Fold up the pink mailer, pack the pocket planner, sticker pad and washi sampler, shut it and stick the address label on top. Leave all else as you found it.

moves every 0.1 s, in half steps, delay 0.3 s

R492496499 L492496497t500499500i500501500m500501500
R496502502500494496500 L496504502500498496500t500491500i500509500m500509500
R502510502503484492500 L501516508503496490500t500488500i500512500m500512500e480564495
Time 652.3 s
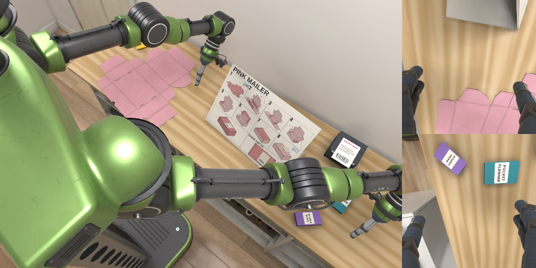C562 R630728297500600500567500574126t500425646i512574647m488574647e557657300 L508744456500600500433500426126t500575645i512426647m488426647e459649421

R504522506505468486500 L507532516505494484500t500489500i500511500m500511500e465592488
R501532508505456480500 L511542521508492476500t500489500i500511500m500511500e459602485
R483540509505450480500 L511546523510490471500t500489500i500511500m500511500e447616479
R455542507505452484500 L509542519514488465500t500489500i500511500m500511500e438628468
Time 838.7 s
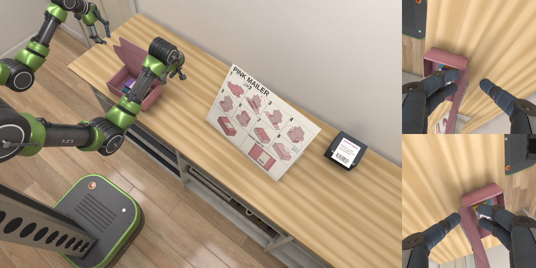C562 R466731442472595514429489431027t500478645i512521646m488522647e420705356 L390731497528594482538506592031t500524646i512477646m488477647e324706421

hold
hold
hold
hold
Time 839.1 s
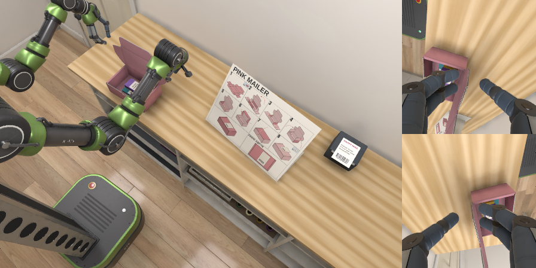C562 R469731444473595519432495427029t500476646i512523647m488523647e421704356 L390731497528594482538506592031t500524646i512477646m488477647e324706421

hold
L498498500
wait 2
R486516503498504500500t500502500i500499500m500498500 L512514493500502500500t500498500i500501500m500502500
R471532508498508502500t500507498i500495499m500494499 L527530484t500492497i500505498m500506498
R453546519498512502500t500503499i500498499m500498499 L546544471t500497499i500502499m500503499
R442548526498512502500t500507498i500494499m500494499 L556546464502502500500t500492497i500506498m500506498
R442540530498510502500t500498501i500500501m500501501 L555538461t500501501i500499501m500500501
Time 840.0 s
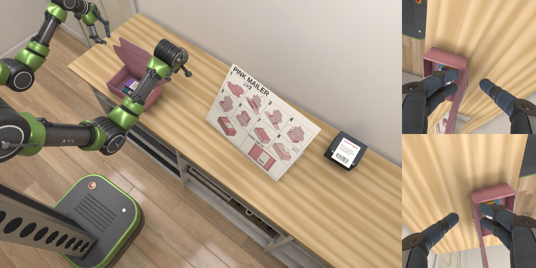C562 R468732445473595518431495427028t500477646i512522647m488522647e420705356 L391732497528594482538507592029t500523646i512477646m488478647e325706421

R450528527m500501501 L546526465502502500500t500496499i500503500m500504499
R467514520 L530514476t500504502i500498501m500498501
Rm500501500 Li500499501
hold
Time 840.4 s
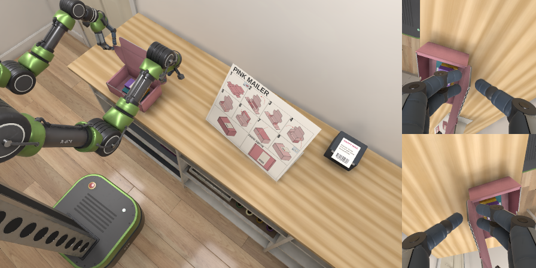C562 R459740449473595519427493432022t500480645i512519647m488519647e415706356 L400739491527595482539506592020t500518644i512481646m488482646e327706418

hold
R498498498
hold
Rt500505500i500494500m500495500 Lt500495500i500505500m500504500
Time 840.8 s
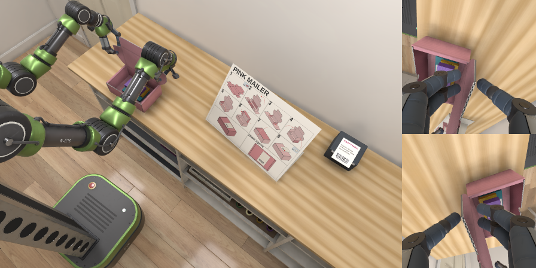C562 R457741451473594519427493432024t500479645i512520647m488520647e414706357 L402740490527595482539506592024t500521645i512480647m488480646e328706417

hold
Rt500505500i500494500m500495500 Lt500495500i500505500m500504500
Rt500505500i500494500m500495500 Lt500495500i500505500m500504500
Rt500505500i500494500m500495500 Lt500495500i500505500m500504500
Rt500505500i500494500m500495500 Lt500495500i500505500m500504500
Rt500505500i500494500m500494500 Lt500495500i500505500m500505500
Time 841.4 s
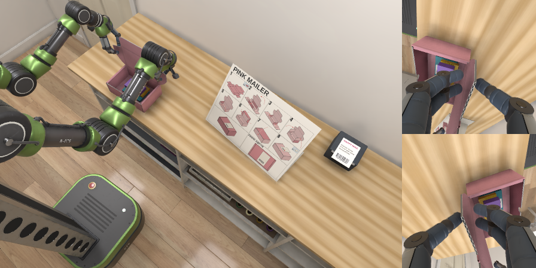C562 R457741451473594519427493432012t500485645i512513647m488514647e414706357 L402740490527595482539506592013t500515645i512485647m488485646e328706417

Rt500505500i500494500m500494500 Lt500495500i500505500m500505500
Rt500501499i500498499m500499499 Lt500495500i500505500m500505500
Rt500504498i500497498m500496498 Lt500499500i500501500m500501500
Rt500509495i500494496m500492496 Lt500496498i500503499m500504498
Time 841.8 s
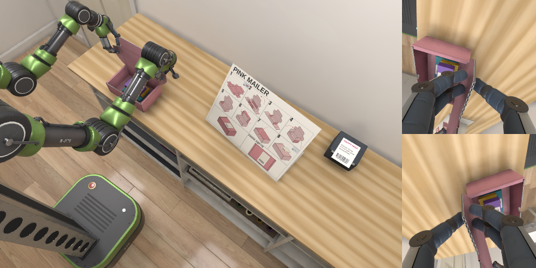C562 R457741451473594519427493432002t500489646i512507647m488510647e414706357 L402740490527595482539506592004t500510646i512490647m488489647e328706417

Rt500512495i500492496m500490496 Lt500491495i500506497m500508496
Rt500511495i500493497 Lt500488494i500508496m500510495
Lt500490495
Lt500489495i500508496m500510496
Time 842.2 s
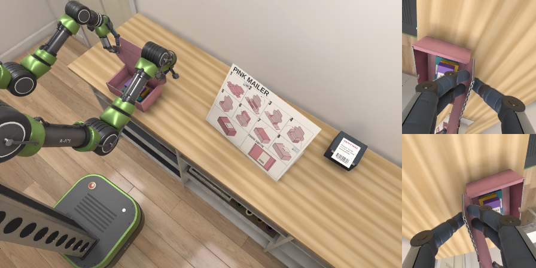C562 R457741451473594519427493432000t500491645i512505646m488509647e414706357 L402740490527595482539506592000t500508645i512493647m488490647e328706417

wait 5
R498498496500506500500 L496498496498492502500
R494498494496520502500 L495498492494476504500
R491498487494534504500 L491498485492462503500
R485498483494544506500 L489498479492452503500
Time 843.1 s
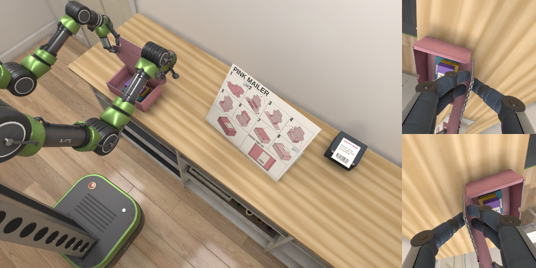C562 R457741451473594519426493433000t500491645i512505646m488509647e414706357 L402740489527595482539506592000t500507645i512494646m488490646e328706417

R481498481496550506500 L488498475494448502500
R477498480498554506500 L490498471494446502500
R475498482498556506500 L492498469494444500500i500506498m500511496
R473500484498556506500m500489495 L496500470492444499500
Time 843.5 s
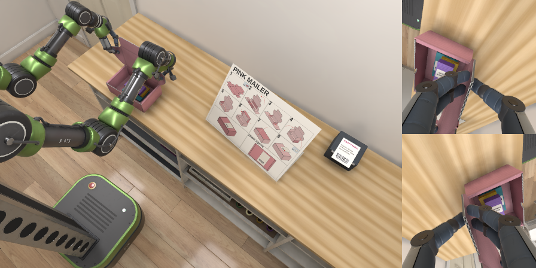C562 R455741449475594521414489449000t500491645i512504646m488509647e412708355 L401740487529594484517511598000t500507645i512494646m488490647e327708414

R471502486499556508500 L498500468492442497500
R469502488501556508500 L500502466492442495500
R467504488503556508500 L500504464492444493500
R467506490505556510500 L504506464492444493500
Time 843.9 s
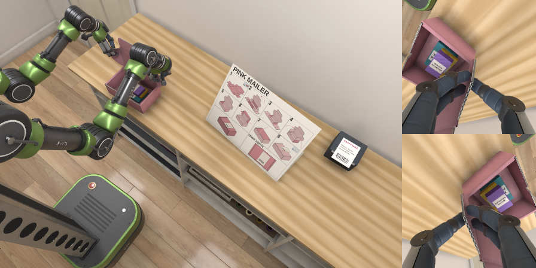C562 R452741446479594527404485478000t500491645i512504646m488508646e408709353 L399740483533594491487515598000t500507645i512494646m488490647e326709410

R466506492507556510500 L506506466493444492500
R468508496507556512500m500492496 L508508468491444489500i500508496m500509496
R468508498507554512500 L510508469491446487500
R468510498509552513500 L510510471493448486500
